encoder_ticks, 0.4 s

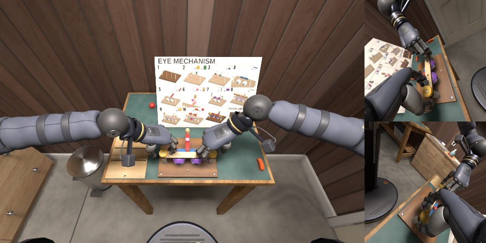R joints 64 51 -81 116 98 -60 -49, 382 -105 953, -1 0 -100, -25 97 0, 43, tips 14 18 124, 24 76 125, 6 76 125, -10 40 66, -21 40 59. L joints 70 50 -92 125 66 -47 6, 392 70 954, 0 0 -100, -31 95 0, 43, tips 15 -18 124, 24 -76 126, 6 -76 125, -10 -41 66, -21 -39 60. Torso joints 769. Base. Head 0 52. Camera 125 0 1473, 61 0 -79, 0 -100 0
2775,2633,1122,3362,3166,1368,1489,43,14,18,124,24,76,125,6,76,125,-10,40,66,-21,40,59,2844,2621,1004,3472,2799,1515,2117,43,15,-18,124,24,-76,126,6,-76,125,-10,-41,66,-21,-39,60,769,0,0,2048,2049,2641

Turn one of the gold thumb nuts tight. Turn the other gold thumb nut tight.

2792,2619,1134,3336,3207,1321,1423,43,15,18,124,23,76,125,6,76,126,-10,41,65,-22,40,59,2844,2621,1004,3471,2800,1515,2116,43,15,-18,124,24,-76,126,7,-76,125,-10,-41,65,-21,-39,60,769,0,0,2048,2048,2639
